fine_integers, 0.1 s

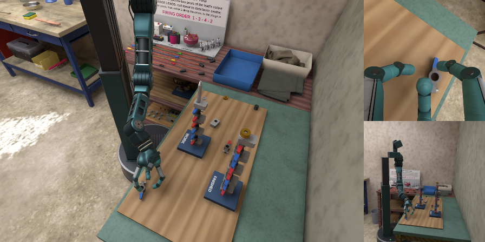R 63 -629 49, -11 -59 -80, -92 36 -14, 40, tips 0 -28 145, 30 17 153, 19 -11 99. Base. Camera 159 -1014 842, 7 68 -73, 100 -9 2
6337,-62876,4874,14294,-21989,6404,3973,0,-2835,14454,3011,1738,15253,1851,-1069,9879,0,0,0

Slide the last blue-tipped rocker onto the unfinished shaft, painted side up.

4190,-61925,4031,13738,-21142,6518,3985,0,-2841,14452,3049,1711,15259,1860,-1031,9880,5,0,0
